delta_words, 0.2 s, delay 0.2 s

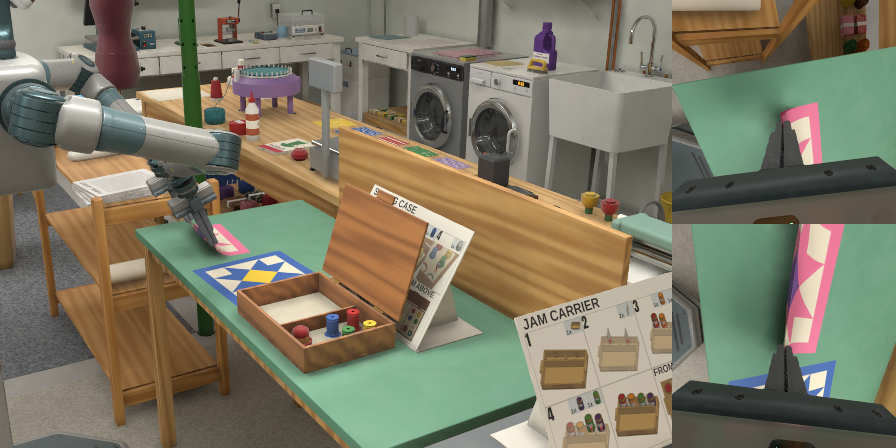R -363 865 2275, 33 93 16, 84 -37 41, 2. L -468 866 2485, 33 93 16, 83 -37 41, 2. Base. Camera 913, 0 34 94, 100 0 0

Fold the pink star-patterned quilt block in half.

R left 30 down 26 near 16 tipaway 1 tipright 3 close 1 L left 30 down 25 near 14 tipaway 1 tipright 3 close 2 B500500500
